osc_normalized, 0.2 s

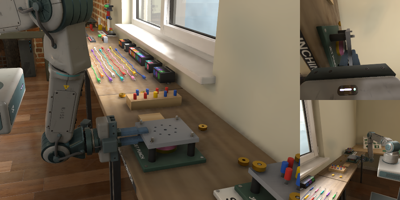R 504 -189 60, 100 1 2, -2 0 100, 12. Base. Camera 327 -883 428, 25 90 -35, 96 -26 2

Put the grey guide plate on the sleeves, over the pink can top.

[-0.003, 0.002, -0.014, 0.003, 0.018, -0.022, 0.56, 0.000, 0.000, 0.000]
